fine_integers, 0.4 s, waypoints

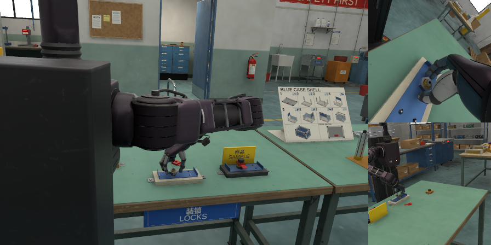R 469 -189 37, 0 0 -100, -29 96 0, 37, tips 13 14 104, 20 64 105, 6 64 105, -9 34 56, -18 33 50. Base. Camera -447 -227 504, 95 1 -30, 3 -100 5
46853,-18891,3687,4643,-31064,-15,3691,1295,1423,10430,1954,6368,10514,558,6380,10476,-877,3414,5563,-1835,3257,5013,0,0,0

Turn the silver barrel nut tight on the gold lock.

46830,-18744,3586,15896,-27050,-12,3709,1305,1373,10433,1961,6427,10512,556,6352,10476,-878,3413,5563,-1809,3260,5027,1,2,-2
